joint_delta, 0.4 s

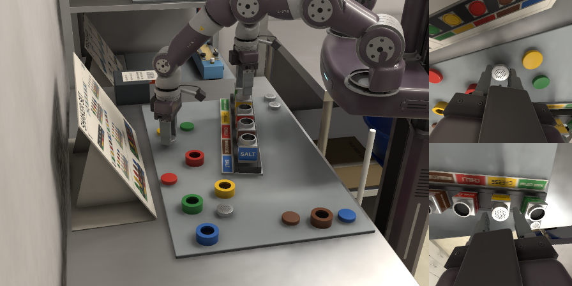R joints -19 17 39 104 2 20 -1, 366 -83 122, -1 1 -100, 31 -95 -1, 54. L joints -10 62 18 57 0 43 0, 568 99 43, 0 0 -100, -18 -98 0, 37. Torso joints 753. Base. Camera 377 1403 796, 4 -86 -51, -100 -6 2

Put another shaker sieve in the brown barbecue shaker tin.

R495467485518478525521500 L498366511591500536501490 B500500500
